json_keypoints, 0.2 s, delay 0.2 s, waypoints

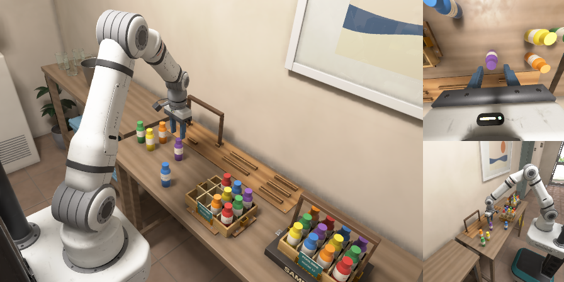R 523 239 122, 1 0 -100, -1 100 0, 46. Base. Camera -86 -542 793, 58 57 -58, 73 -69 6
{"arm": {"points": [522.6, 239.0, 241.6, 523.8, 205.8, 121.6, 523.0, 271.8, 121.5]}, "base": [0.0, 0.0, 0.000]}

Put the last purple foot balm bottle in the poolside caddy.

{"arm": {"points": [521.5, 235.3, 229.4, 522.7, 202.3, 109.4, 521.7, 268.2, 109.4]}}
